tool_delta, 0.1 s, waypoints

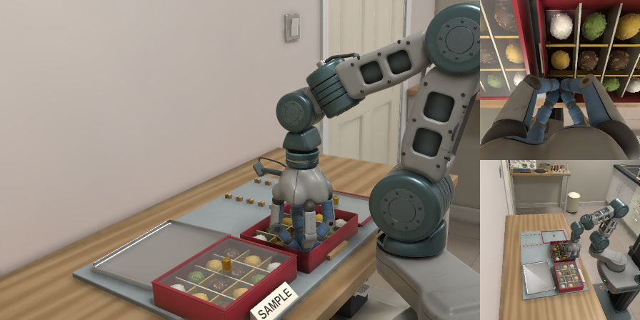R 98 464 913, 0 100 0, 99 0 14, 11, tips 0 -15 157, 15 0 157, 0 15 157, -15 0 157. Base. Camera 520, -1 30 95, 100 5 0

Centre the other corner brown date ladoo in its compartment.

R508508488500500500501t500499500i500500500m500500500r499500500 B500500499
